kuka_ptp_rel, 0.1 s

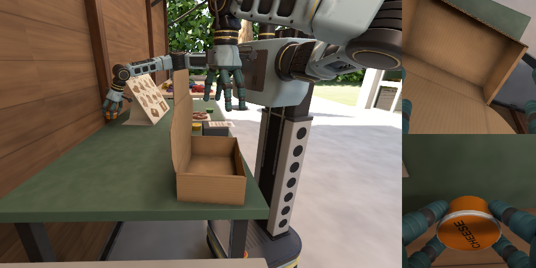R joints 93 45 -107 60 84 -62 -45, 657 -403 865, 34 -16 -93, 44 90 0, 34, tips 19 -26 131, 19 25 131, -19 29 131, -19 -29 131. L joints 107 66 -82 130 111 -103 -24, 344 217 1027, 0 0 -100, 0 100 0, 112, tips 19 66 131, 19 -66 131, -19 -66 131, -19 65 131. Torso joints 637. Base. Camera 587 668 1122, -35 -87 -35, -93 37 1

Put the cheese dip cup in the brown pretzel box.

R: PTP_REL {A1 2.03, A2 2.70, A3 0.41, A4 6.84, A5 -0.94, A6 -1.91, A7 1.42}
R: GRIP(19.1)
R: SET_thumb({thumb_x 0.0, thumb_y 0.0, thumb_z -1.0})
R: SET_index({index_x 0.0, index_y -2.0, index_z -1.0})
R: SET_middle({middle_x 0.0, middle_y -1.0, middle_z -1.0})
R: SET_ring({ring_x 0.0, ring_y 1.0, ring_z -1.0})
